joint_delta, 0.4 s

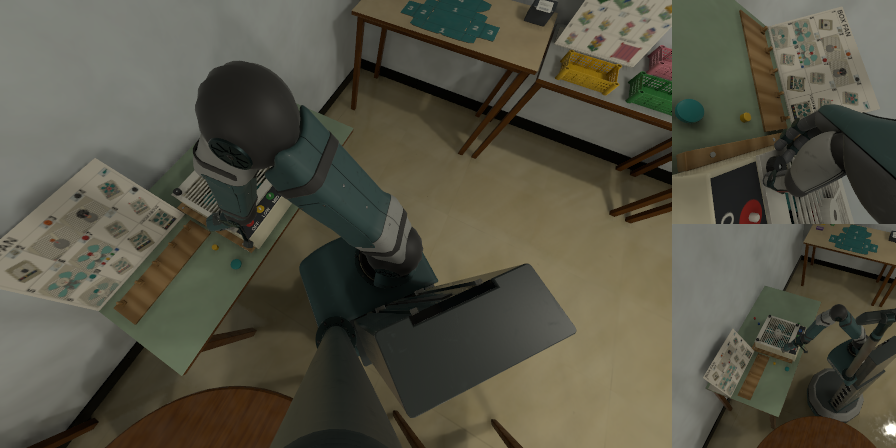R joints -51 32 128 -21 -28, 371 377 873, 29 -9 -95, 30 95 0, 26, tips 16 29 125, 24 74 125, 7 66 126. Torso joints 648. Base. Camera -9 152 1573, 34 -13 -93, -37 -93 0

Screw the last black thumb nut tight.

R499503498497500479t502528490i499488498m499488496 B500500500
